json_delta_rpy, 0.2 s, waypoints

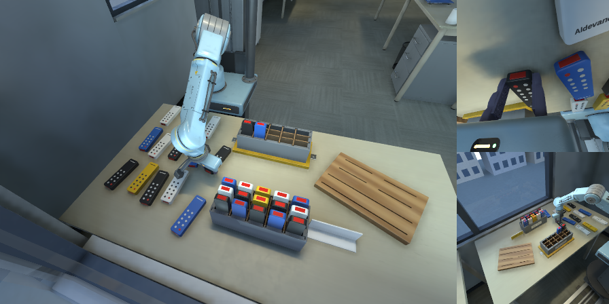R 600 200 19, -21 4 -98, -21 -98 0, 39. Base. Camera 999 465 624, -61 -26 -75, -33 94 -5

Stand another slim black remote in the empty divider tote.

{"arm": {"position": {"x": 0.0, "y": 0.0, "z": 6.0}, "rotation": {"roll": 0.0, "pitch": 0.1, "yaw": 0.0}, "grip": 0.00}, "base": {"forward": 0.0, "left": 0.2, "turn_left": 0.0}}
